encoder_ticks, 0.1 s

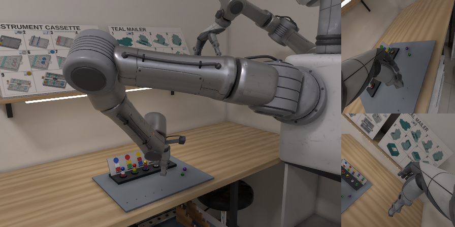R joints 102 65 -56 106 -95 97 -117, 544 -138 452, 0 0 -100, 100 0 0, 104, tips 9 -10 133, 25 112 135, 7 113 135, -11 113 131. L joints 91 70 -130 129 3 -20 87, 501 173 62, 1 -1 -100, -64 77 -2, 0, tips 18 -41 122, 19 -66 123, 7 -47 73, -11 -43 65. Torso joints 746. Base. Camera -158 824 497, 67 -70 -23, -73 -69 -2
3207,2787,1409,3253,965,3148,718,104,9,-10,133,25,112,135,7,113,135,-11,113,131,3078,2846,574,3514,2080,1815,3039,0,18,-41,122,19,-66,123,7,-47,73,-11,-43,65,746,0,0,2048

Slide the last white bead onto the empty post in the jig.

3207,2787,1409,3253,966,3147,719,104,9,-10,133,25,112,135,7,113,135,-11,113,131,3110,2775,590,3439,2148,1849,3039,0,18,-45,121,19,-62,122,7,-47,71,-11,-44,63,746,0,0,2048
